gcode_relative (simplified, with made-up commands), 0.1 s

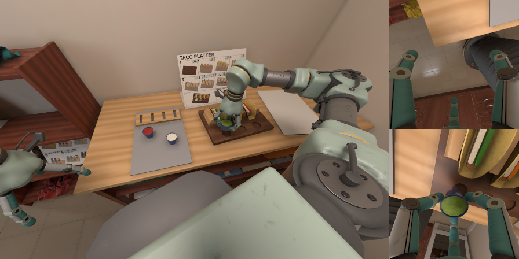R 376 -363 105, 0 1 -100, -40 -92 -1, 47, tips 0 -32 146, 28 16 146, -27 15 146. L 381 260 169, 0 0 -100, 0 -100 0, 142, tips 0 82 147, 71 -41 147, -71 -41 147. Base. Head -29 50. Camera 92 -38 554, 56 -31 -77, -48 -88 0

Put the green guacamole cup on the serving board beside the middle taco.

T1 G91 G1 X-4.5 Y-22.3 Z-0.8 A0.3 B-0.1 C-4.1 S31.7
